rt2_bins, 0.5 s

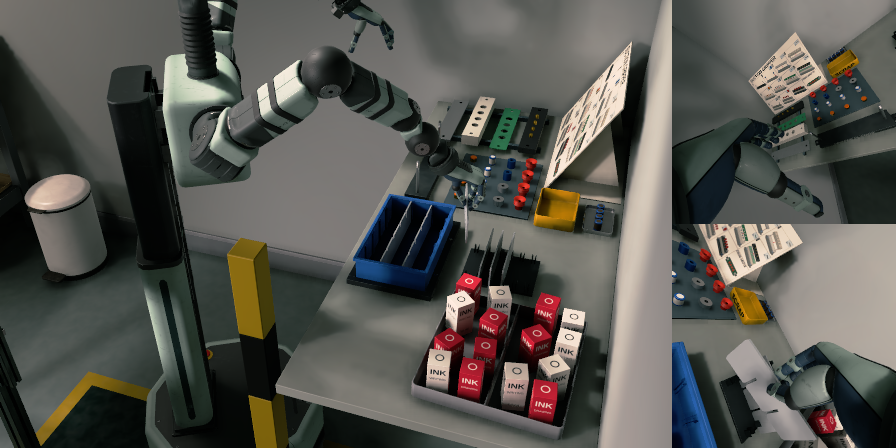R 587 -237 165, 7 1 -100, 99 -12 6, 0, tips 14 33 104, 19 44 106, 4 42 104, -11 40 102. L 468 227 345, 0 0 -100, -100 0 0, 81, tips 13 10 103, 18 -89 104, 3 -89 105, -11 -90 102. Base. Camera 114 -1518 1076, 11 80 -58, 99 -16 -3

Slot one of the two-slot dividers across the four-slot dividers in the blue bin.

0 109 154 128 134 129 201 255 127 128 128 128 128 128 128 128 128 128 128 128 128 128 128 128 128 128 0 128 128 128 128 128 128 128 128 128 128 128 128 128 128 128
